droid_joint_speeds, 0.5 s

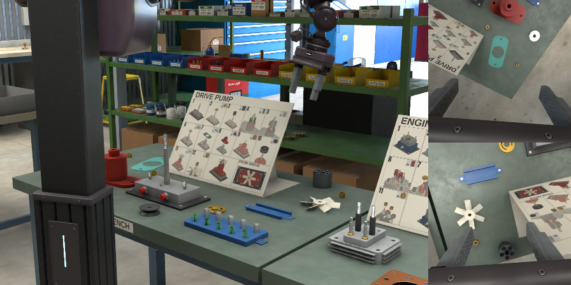R joints -2 111 -24 101 -65 31 132, 321 -490 316, -13 24 -96, 55 83 14, 71. L joints 141 14 -125 87 -75 50 154, 505 90 550, 0 0 -100, 0 100 0, 110. Torso joints 919. Base. Camera -1357 -776 574, 92 30 -23, 31 -95 -1

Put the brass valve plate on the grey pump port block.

[-0.38, -0.58, 0.26, -0.08, -0.22, -0.32, -0.12, 0.35, 0.00, 0.00, 0.00, 0.00, 0.00, 0.00, 0.00, 0.00, 0.001, 0.000, 0.000, 0.000]
